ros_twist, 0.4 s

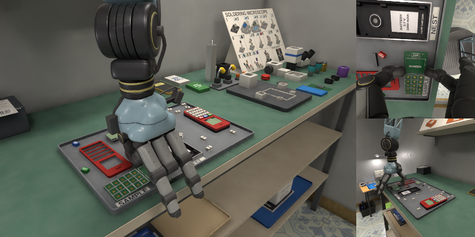R 419 -247 14, -3 -6 -100, -93 36 0, 41, tips 0 -34 158, 30 110 168, 0 30 160, -30 116 164. Camera 170 102 345, 41 -80 -44, -89 -46 0

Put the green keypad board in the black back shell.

twist: {linear: {x: 0.001, y: -0.001, z: 0.021}, angular: {x: 0.00, y: 0.00, z: 0.00}}
gripper: {position: 0.026}
thumb: {thumb_x: 0.000, thumb_y: 0.000, thumb_z: 0.000}
index: {index_x: 0.000, index_y: -0.003, index_z: 0.001}
middle: {middle_x: 0.000, middle_y: 0.000, middle_z: 0.000}
ring: {ring_x: 0.000, ring_y: -0.011, ring_z: 0.006}
